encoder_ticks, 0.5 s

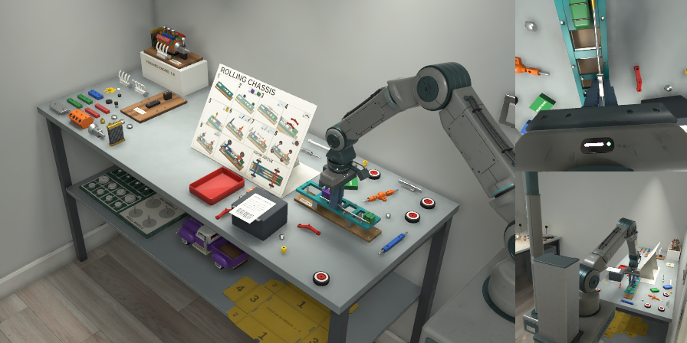R joints 16 53 11 87 -13 41 0, 634 -91 63, 0 0 -100, -1 100 0, 10. Torso joints 580. Base. Camera -196 1053 1134, 58 -58 -57, -71 -71 0
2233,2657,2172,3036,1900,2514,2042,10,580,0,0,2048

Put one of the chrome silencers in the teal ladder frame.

2233,2658,2171,3035,1900,2514,2042,23,580,0,0,2048
